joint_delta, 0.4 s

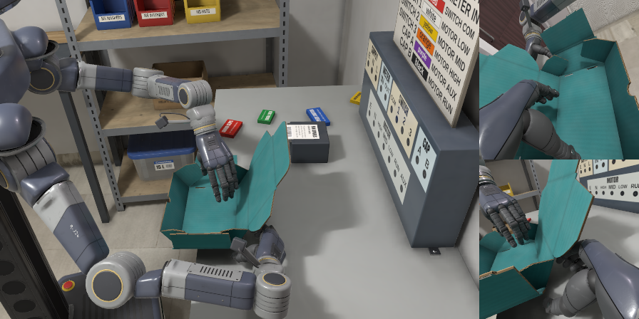R joints 52 57 -44 38 102 -102 -42, 506 -316 831, -37 70 -61, 80 57 18, 62, tips 15 8 124, 21 85 125, 4 85 125, -13 86 121, -28 88 109. L joints 6 70 -69 77 76 -68 -17, 469 -131 873, 0 -1 -100, -15 99 -1, 96, tips 15 12 123, 21 -103 125, 4 -106 125, -12 -106 122, -28 -104 102. Torso joints 485. Base. Camera 340 -991 1614, 18 77 -61, 96 -26 -4

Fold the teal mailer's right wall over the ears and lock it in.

R500500500500500500499499i500500500m500500500r500500500 L527505475606374515752500t500500500i500497499m501500501r500500500l500500500 B500500500
